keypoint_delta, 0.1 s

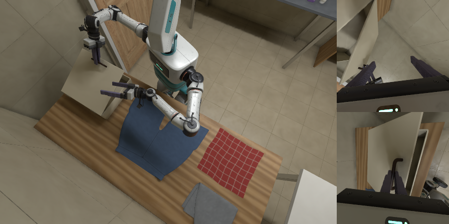R -510 871 680, -24 89 -39, 46 46 76, 12. L -368 801 440, -98 0 19, -15 -64 -76, 128. Base. Camera 1119, -1 94 33, 100 1 0

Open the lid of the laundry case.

R498499498502501501497497495 L499500499501501501501500501 B500500500
